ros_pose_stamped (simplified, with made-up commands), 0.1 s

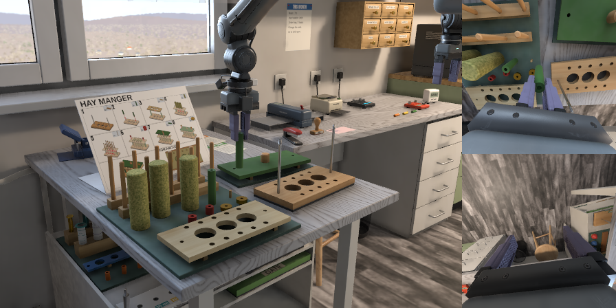R 254 -299 1043, 0 0 -100, 0 100 0, 94. L 366 523 942, 0 0 -100, -17 -98 0, 20. Base. Camera -559 1207 1253, 78 -55 -30, -58 -82 0
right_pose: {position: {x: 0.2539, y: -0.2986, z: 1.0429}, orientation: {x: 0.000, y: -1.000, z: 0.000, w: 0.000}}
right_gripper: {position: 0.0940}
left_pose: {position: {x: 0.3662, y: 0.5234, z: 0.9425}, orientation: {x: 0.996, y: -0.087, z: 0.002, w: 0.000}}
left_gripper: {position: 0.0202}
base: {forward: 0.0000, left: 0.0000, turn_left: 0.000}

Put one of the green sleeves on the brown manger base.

right_pose: {position: {x: 0.2541, y: -0.2987, z: 1.0430}, orientation: {x: 0.000, y: -1.000, z: 0.000, w: 0.000}}
left_pose: {position: {x: 0.3625, y: 0.4955, z: 0.9565}, orientation: {x: 1.000, y: -0.021, z: 0.000, w: 0.004}}
left_gripper: {position: 0.0121}
